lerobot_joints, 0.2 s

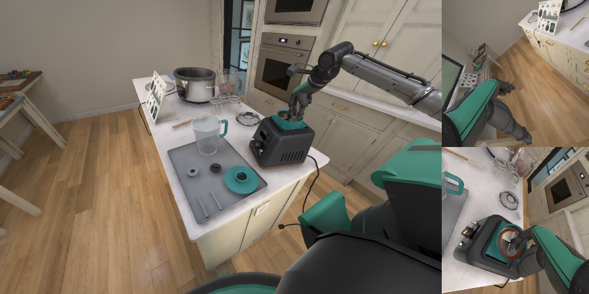R joints 101 98 -87 100 75 -81 26, 384 -565 252, -19 1 -98, 88 -44 -18, 24, tips 15 28 124, 23 65 125, 6 69 125, -10 39 63, -22 40 56. L joints 32 79 7 112 80 -95 21, 410 405 375, 0 0 -100, -100 0 0, 96, tips 15 12 123, 21 -106 124, 4 -106 125, -13 -107 122, -28 -104 102. Torso joints 380. Base. Head -30 40. Camera 82 -43 533, 65 -38 -65, -50 -87 1
{"right_j1.pos": 100.9, "right_j2.pos": 98.3, "right_j3.pos": -87.0, "right_j4.pos": 100.1, "right_j5.pos": 75.0, "right_j6.pos": -80.7, "right_j7.pos": 26.3, "right_grip.pos": 25, "right_thumb_x.pos": 15.0, "right_thumb_y.pos": 28.3, "right_thumb_z.pos": 124.4, "right_index_x.pos": 23.4, "right_index_y.pos": 65.1, "right_index_z.pos": 125.1, "right_middle_x.pos": 6.3, "right_middle_y.pos": 69.1, "right_middle_z.pos": 125.4, "right_ring_x.pos": -9.9, "right_ring_y.pos": 39.0, "right_ring_z.pos": 63.4, "right_little_x.pos": -21.8, "right_little_y.pos": 39.8, "right_little_z.pos": 56.5, "left_j1.pos": 32.0, "left_j2.pos": 78.5, "left_j3.pos": 7.4, "left_j4.pos": 112.3, "left_j5.pos": 79.9, "left_j6.pos": -95.4, "left_j7.pos": 20.5, "left_grip.pos": 100, "left_thumb_x.pos": 15.0, "left_thumb_y.pos": 12.0, "left_thumb_z.pos": 123.1, "left_index_x.pos": 21.1, "left_index_y.pos": -105.7, "left_index_z.pos": 124.2, "left_middle_x.pos": 4.0, "left_middle_y.pos": -106.2, "left_middle_z.pos": 125.3, "left_ring_x.pos": -12.6, "left_ring_y.pos": -106.9, "left_ring_z.pos": 121.5, "left_little_x.pos": -28.1, "left_little_y.pos": -104.4, "left_little_z.pos": 102.2, "t1.pos": 380.2, "forward.pos": 0.0, "left.pos": 0.0, "turn_left.pos": 0.0, "pan.pos": -30.0, "tilt.pos": 40.0}

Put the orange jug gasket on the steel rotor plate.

{"right_j1.pos": 102.1, "right_j2.pos": 97.1, "right_j3.pos": -84.1, "right_j4.pos": 98.8, "right_j5.pos": 75.6, "right_j6.pos": -84.7, "right_j7.pos": 25.2, "right_grip.pos": 42, "right_thumb_x.pos": 15.0, "right_thumb_y.pos": 17.3, "right_thumb_z.pos": 124.4, "right_index_x.pos": 23.4, "right_index_y.pos": 76.1, "right_index_z.pos": 125.1, "right_middle_x.pos": 6.3, "right_middle_y.pos": 77.1, "right_middle_z.pos": 125.4, "right_ring_x.pos": -10.0, "right_ring_y.pos": 38.9, "right_ring_z.pos": 64.9, "right_little_x.pos": -21.6, "right_little_y.pos": 39.8, "right_little_z.pos": 56.9, "left_j1.pos": 31.7, "left_j2.pos": 78.4, "left_j3.pos": 7.9, "left_j4.pos": 112.4, "left_j5.pos": 79.8, "left_j6.pos": -95.5, "left_j7.pos": 20.5, "left_grip.pos": 100, "left_thumb_x.pos": 15.0, "left_thumb_y.pos": 12.0, "left_thumb_z.pos": 123.1, "left_index_x.pos": 21.1, "left_index_y.pos": -105.6, "left_index_z.pos": 124.2, "left_middle_x.pos": 4.0, "left_middle_y.pos": -106.2, "left_middle_z.pos": 125.3, "left_ring_x.pos": -12.6, "left_ring_y.pos": -106.9, "left_ring_z.pos": 121.5, "left_little_x.pos": -28.1, "left_little_y.pos": -104.4, "left_little_z.pos": 102.2, "t1.pos": 380.2, "forward.pos": 0.0, "left.pos": -0.2, "turn_left.pos": 0.0, "pan.pos": -30.0, "tilt.pos": 40.0}
